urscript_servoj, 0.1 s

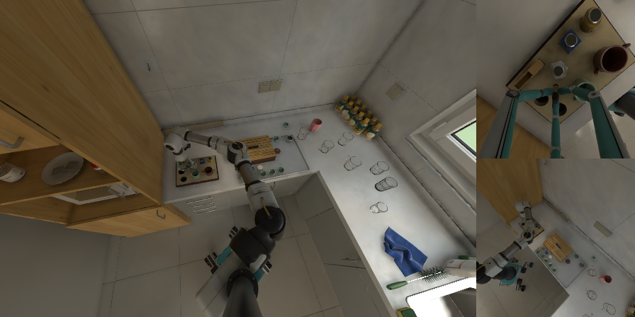R joints 78 31 -75 60 -104 91 47, 670 -180 81, 0 0 -100, -94 33 0, 8, tips 0 -11 198, 9 5 199, -9 5 199. Torso joints 364. Base. Head -46 59. Camera 52 -56 1074, 36 -37 -86, -72 -70 0
servoj([1.3641, 0.5366, -1.3128, 1.0444, -1.8175, 1.5840, 0.8210])
rq_move(243)
set_thumb([0.000, -0.011, 0.198])
set_index([0.009, 0.005, 0.199])
set_middle([-0.009, 0.005, 0.199])
set_torso([0.364])
set_base([0.000, 0.000, 0.0000])
set_head([-0.7991, 1.0263])

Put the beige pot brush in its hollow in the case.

servoj([1.3609, 0.5358, -1.3136, 1.0438, -1.8186, 1.5806, 0.8213])
rq_move(255)
set_thumb([0.000, 0.001, 0.194])
set_index([-0.007, -0.005, 0.191])
set_middle([0.007, -0.005, 0.191])
set_base([0.000, 0.000, -0.0002])
